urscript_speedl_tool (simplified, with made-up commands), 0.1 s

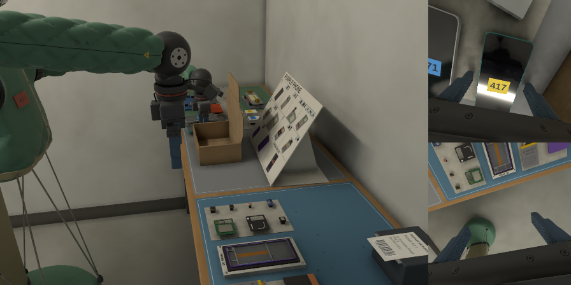R -95 361 764, 0 100 0, 8 0 -100, 110. L -69 627 1567, 0 100 0, 24 0 -97, 92. Base. Camera 650, -2 41 91, 100 4 0

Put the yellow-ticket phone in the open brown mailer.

right: speedl(in_tool([0.000, 0.000, 0.000, 0.00, 0.00, 0.00]), a=5)
right: rq_move(0)
left: speedl(in_tool([0.000, 0.000, 0.000, 0.00, 0.00, 0.00]), a=5)
left: rq_move(109)
set_base([0.000, 0.000, 0.00])
